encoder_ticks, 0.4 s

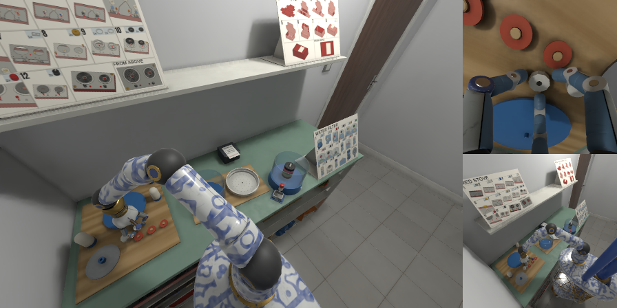R joints -20 55 30 83 -32 51 -29, 477 346 892, 0 0 -100, 0 100 0, 40, tips 0 -28 146, 24 14 146, -24 14 147. Torso joints 594. Base. Camera 12 110 1623, 63 -36 -69, -50 -87 0
1815,2668,2393,2996,1683,2626,1715,40,0,-28,146,24,14,146,-24,14,147,594,0,0,2048

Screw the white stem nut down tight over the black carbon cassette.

1814,2672,2390,2999,1680,2617,1718,40,0,-27,146,23,13,146,-23,13,147,594,0,0,2048
